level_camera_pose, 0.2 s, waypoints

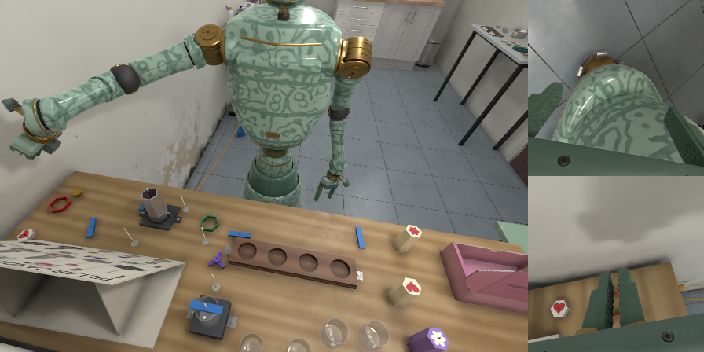R -652 481 532, -69 71 13, 18 -1 98, 8. L 355 1049 843, -25 90 -35, -78 -40 -48, 110. Base. Camera 1522, 2 72 69, 100 -3 0
R337620383431571513518499598008 L589762461475590465422460452110 B500500500

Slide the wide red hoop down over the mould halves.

R337622382431571511515499599009
